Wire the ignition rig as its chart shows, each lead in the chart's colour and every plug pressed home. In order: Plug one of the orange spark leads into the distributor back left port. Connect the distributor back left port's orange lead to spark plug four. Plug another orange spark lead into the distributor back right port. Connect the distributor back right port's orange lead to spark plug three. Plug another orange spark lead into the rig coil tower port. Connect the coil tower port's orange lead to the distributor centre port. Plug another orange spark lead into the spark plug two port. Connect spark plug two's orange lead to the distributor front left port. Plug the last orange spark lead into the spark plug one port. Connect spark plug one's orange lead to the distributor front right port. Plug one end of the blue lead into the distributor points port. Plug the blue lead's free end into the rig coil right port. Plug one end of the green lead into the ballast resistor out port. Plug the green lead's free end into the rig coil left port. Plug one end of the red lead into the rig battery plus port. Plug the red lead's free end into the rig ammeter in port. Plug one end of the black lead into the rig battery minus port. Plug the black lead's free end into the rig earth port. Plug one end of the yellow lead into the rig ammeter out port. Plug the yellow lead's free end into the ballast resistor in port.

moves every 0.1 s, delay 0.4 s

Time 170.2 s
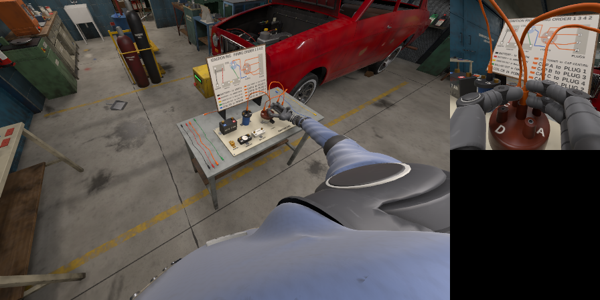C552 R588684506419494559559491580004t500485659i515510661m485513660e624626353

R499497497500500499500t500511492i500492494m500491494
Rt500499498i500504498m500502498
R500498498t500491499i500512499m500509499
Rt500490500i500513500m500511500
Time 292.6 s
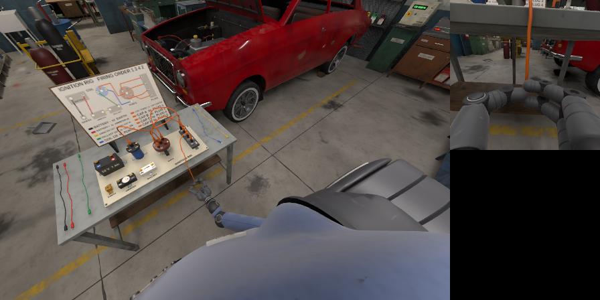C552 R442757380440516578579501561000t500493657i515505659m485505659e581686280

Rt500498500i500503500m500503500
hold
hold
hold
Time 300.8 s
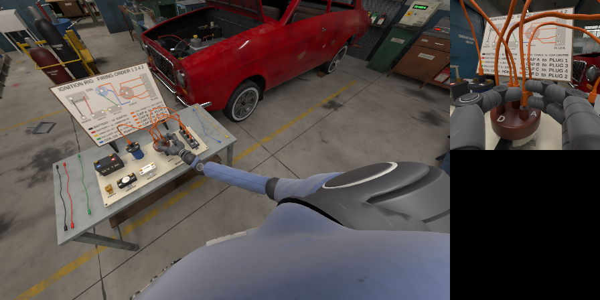C552 R396684423421497561561504579005t500484658i515509660m485514659e564674327

R499509500
R500508498
R502506497
hold
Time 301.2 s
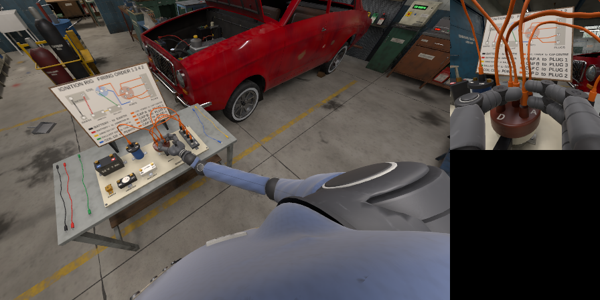C552 R396685423421497561561504579005t500484658i515509660m485514659e564674327

R501506498
R500505499
hold
hold
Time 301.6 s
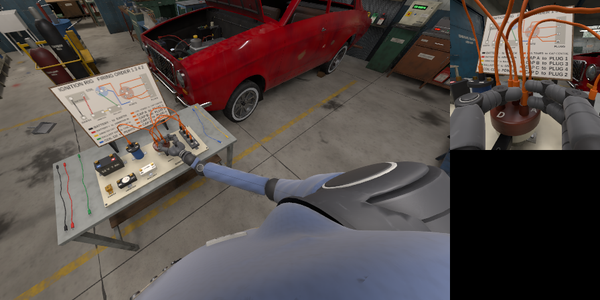C552 R396686423421497561561504579005t500484658i515509660m485514659e563674326

R500502498
R500498498
hold
R500498498
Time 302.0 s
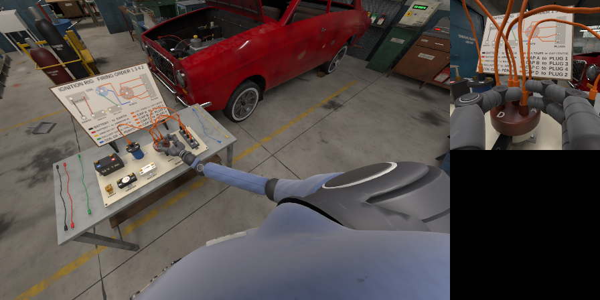C552 R396686423421497561561504579005t500484658i515509660m485514659e563674327

hold
hold
hold
hold
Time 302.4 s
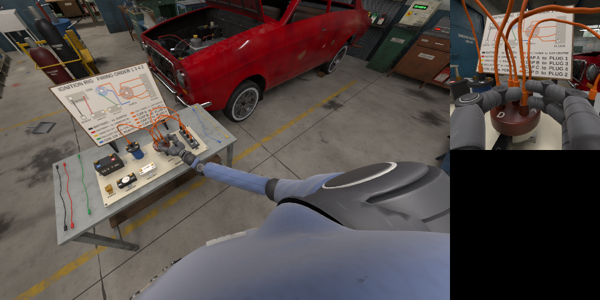C552 R396685422421497561561504579005t500484658i515509660m485514659e564674326

R500498498
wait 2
Rt500514492i500488493m500489495
Rt500506496i500498496m500496498
Rt500496500i500509499m500504500
R500498498t500493502i500512500m500507501
Rt500492502i500512500m500507501
Rt500495501i500506501
Ri500502500m500502500
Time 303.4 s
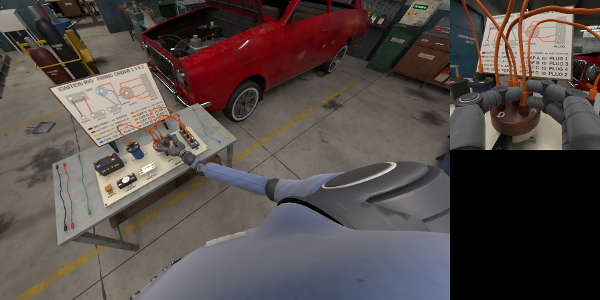C552 R397685422421497561561504579006t500484658i515510661m485515659e564674325

R501498498t500500499
R508493492e511499500
R520488486e525498498
R538487485499496500500e546491501
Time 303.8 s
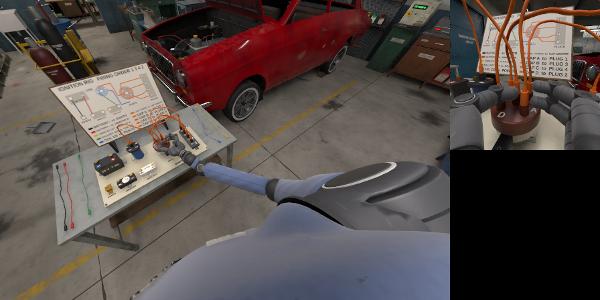C552 R397685422421497561561504579023t500476659i515522660m485522660e564674326

R552489489497492500500e563482507
R562497497496488500500e573472514
R563505503496486499500e570465519
R563511509495484498500e565459523
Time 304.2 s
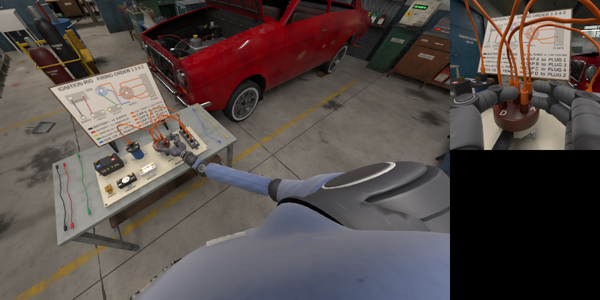C552 R401683419421497561561504579023t500476658i515522660m485522660e570674325

R560512512495483497500e556457524
R559513516494483496500e548455525
R560513518494483495500e541454526
R559512520494483494500e533454527
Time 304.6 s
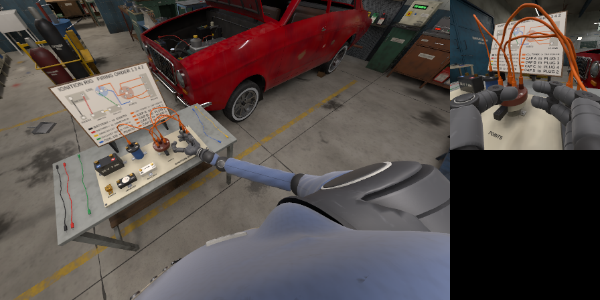C552 R424682417413501550550508586023t500476658i515522660m485522660e597664329

R559512521495483492500e526455529
R558511524495484490500e519454532
R557511525495484489500e511455534
R556509526496484488500
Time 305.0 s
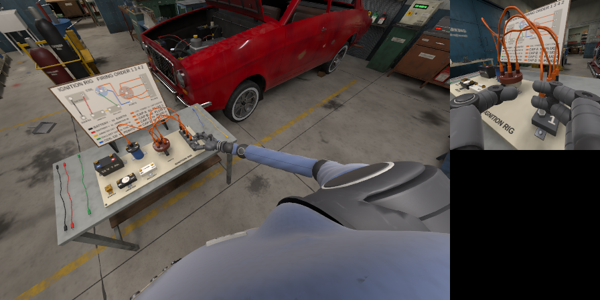C552 R448688422405509529530513594023t500476658i515522660m485522660e617647337

R555508526497485486500
R554507525498487484500e491468531
R552507524498488483500e482479528
R550506521499489482500e479482527
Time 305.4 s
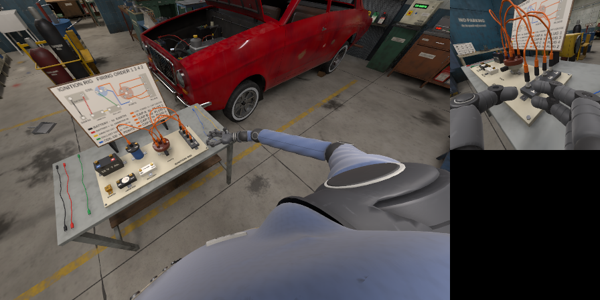C552 R471694430403522507511518598023t500476658i515522660m485522660e626629349

R544505518500491481500
R529502511500494486500
hold
hold
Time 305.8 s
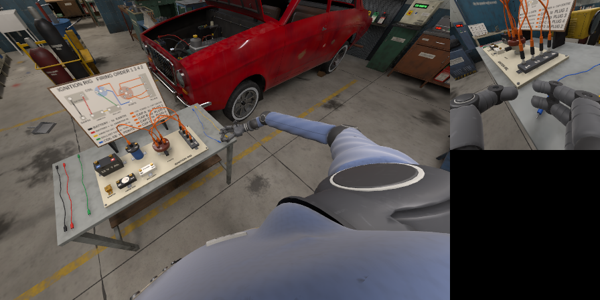C552 R494699440409541489497520598023t500476658i515522660m485522660e624616359

hold
hold
R500498499
hold
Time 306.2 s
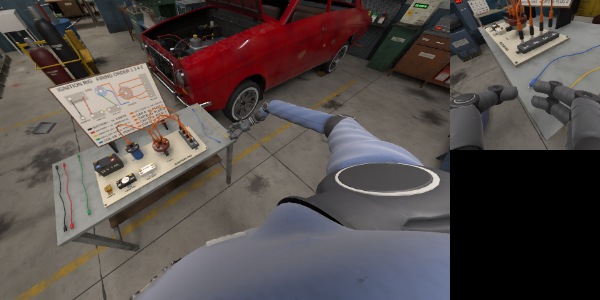C552 R507702445419555482493521597023t500476658i515522660m485522660e621610366

R499498500
hold
hold
hold
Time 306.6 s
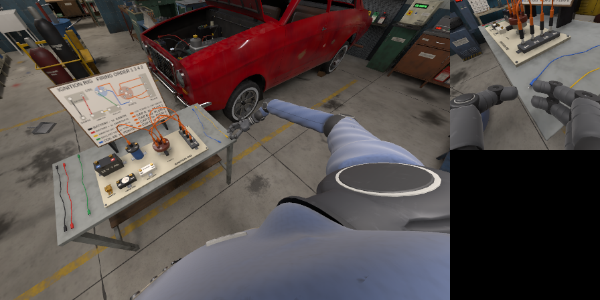C552 R507702445419556482493521597023t500476658i515522660m485522660e621609366

B501502499
B504508498
B508518496
B513529494
B518539492
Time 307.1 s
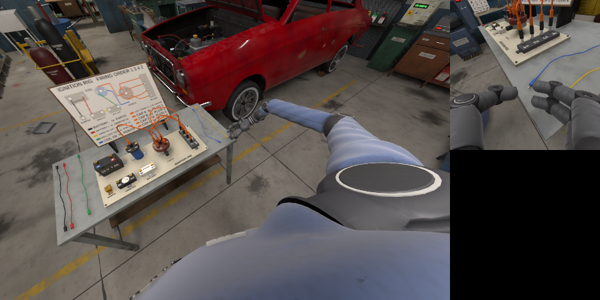C552 R507701446419556482493521597023t500476658i515522660m485522660e620609366

B522547490
B525553488
B527558487
B528562487
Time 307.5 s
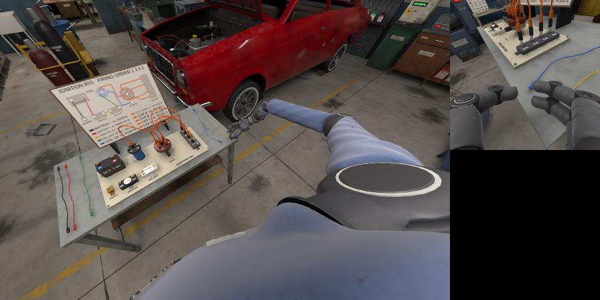C552 R505702446419556482493521597023t500476658i515522660m485522660e618609366

B529563487
B529562487
B528560487
B525554489
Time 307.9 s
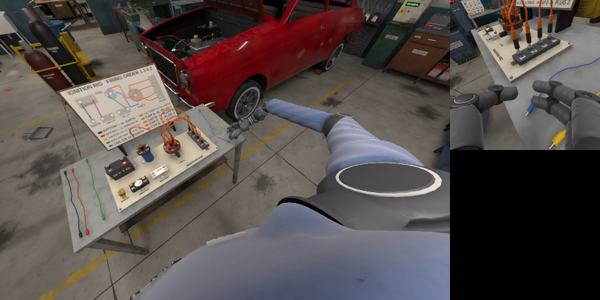C552 R506701446419556482493521597023t500476658i515522660m485522660e620609367

B523549490
B518540492
B514532493
B510521496
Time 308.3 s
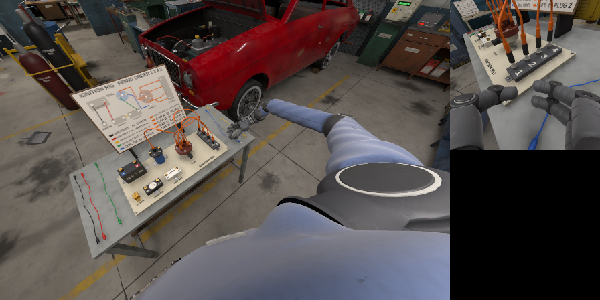C552 R507701446419556482493521597023t500476658i515522660m485522660e621609367

B505510498
hold
hold
hold
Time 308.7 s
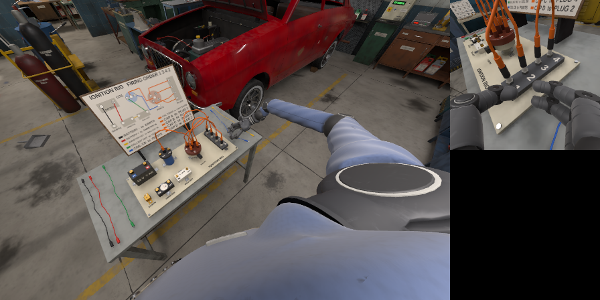C552 R508702446419556482493521597023t500476658i515522660m485522660e622609366

hold
hold
hold
hold
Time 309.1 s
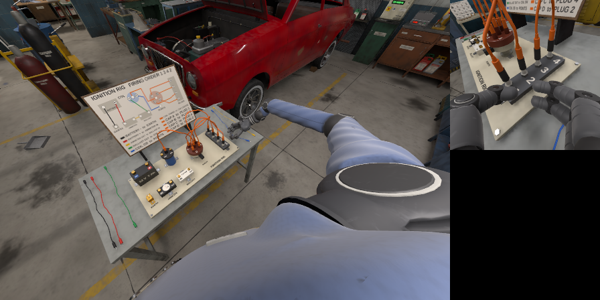C552 R508702446419556482493521597023t500476658i515522660m485522660e620609366

hold
R517500504501499492500
R532502509503499483500
R539500510504502477500
